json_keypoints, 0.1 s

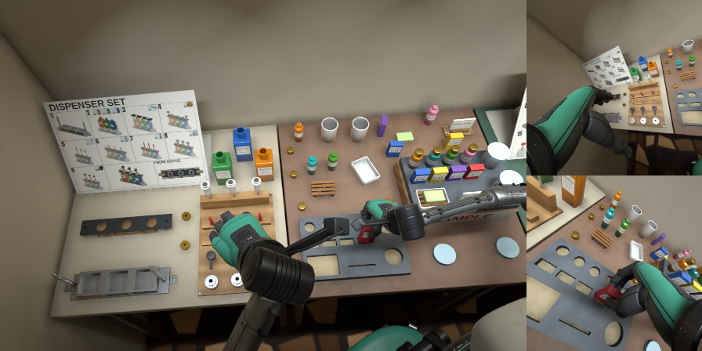R 425 -106 79, -11 15 -98, 88 -45 -17, 14, tips 15 33 123, 24 62 125, 6 62 125, -10 43 56, -22 41 51. L 426 222 426, 0 1 -100, -100 0 0, 96, tips 15 12 123, 21 -106 124, 4 -106 125, -13 -107 122, -28 -104 102. Base. Camera 216 294 1056, 45 -23 -87, -53 -84 -6
{"right": {"points": [437.8, -123.3, 196.9, 409.8, -98.0, 81.7, 439.4, -113.1, 76.1], "thumb": [15.5, 33.4, 123.4], "index": [24.2, 62.3, 125.0], "middle": [6.4, 61.8, 124.8], "ring": [-10.1, 43.3, 55.5], "little": [-21.8, 41.5, 50.8]}, "left": {"points": [426.2, 221.8, 546.2, 368.5, 222.4, 426.1, 484.5, 222.5, 426.4], "thumb": [15.1, 12.0, 123.1], "index": [21.1, -105.7, 124.2], "middle": [4.0, -106.2, 125.3], "ring": [-12.5, -106.9, 121.5], "little": [-28.1, -104.4, 102.2]}, "base": [0.0, 0.0, 0.000]}

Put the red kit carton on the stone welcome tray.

{"right": {"points": [432.8, -114.6, 194.8, 414.7, -97.9, 77.0, 432.6, -107.1, 74.7], "thumb": [16.2, 42.3, 120.4], "index": [22.7, 57.7, 123.1], "middle": [6.0, 56.3, 122.6], "ring": [-10.2, 43.6, 55.3], "little": [-21.2, 41.0, 51.4]}, "left": {"points": [426.3, 221.9, 546.2, 368.6, 222.5, 426.0, 484.6, 222.5, 426.3]}}
